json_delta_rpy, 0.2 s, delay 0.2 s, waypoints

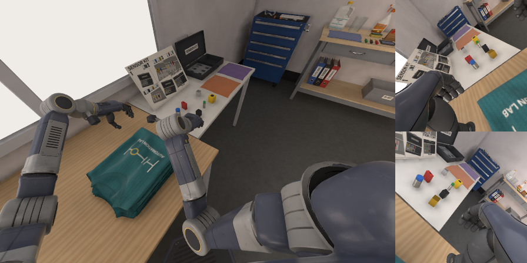R 523 -129 962, 14 -12 -98, 75 -64 18, 56, tips 15 11 125, 21 82 125, 4 83 126, -13 83 122, -27 85 109. L 655 141 988, 12 -15 -98, -60 78 -20, 56, tips 15 -11 124, 21 -83 125, 4 -82 125, -13 -83 122, -28 -86 109. Base. Camera 108 -24 1455, 62 -21 -76, -32 -95 0

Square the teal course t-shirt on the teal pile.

{"right": {"position": {"x": -5.0, "y": -44.2, "z": 6.2}, "rotation": {"roll": -0.2, "pitch": -0.4, "yaw": 1.5}, "grip": 0.71, "thumb": {"thumb_x": -0.1, "thumb_y": -5.7, "thumb_z": 0.0}, "index": {"index_x": 0.0, "index_y": 6.9, "index_z": 0.0}, "middle": {"middle_x": 0.0, "middle_y": 7.1, "middle_z": 0.0}, "ring": {"ring_x": 0.0, "ring_y": 7.1, "ring_z": 0.0}, "little": {"little_x": -0.2, "little_y": 6.7, "little_z": -1.1}}, "left": {"position": {"x": -68.4, "y": 75.9, "z": 16.2}, "rotation": {"roll": -0.6, "pitch": -0.4, "yaw": 6.6}, "grip": 0.71, "thumb": {"thumb_x": -0.1, "thumb_y": 6.7, "thumb_z": 0.0}, "index": {"index_x": 0.0, "index_y": -6.1, "index_z": 0.0}, "middle": {"middle_x": 0.0, "middle_y": -7.2, "middle_z": 0.0}, "ring": {"ring_x": 0.0, "ring_y": -6.1, "ring_z": 0.0}, "little": {"little_x": -0.2, "little_y": -5.6, "little_z": -1.2}}, "base": {"forward": -0.3, "left": 0.4, "turn_left": 0.0}}
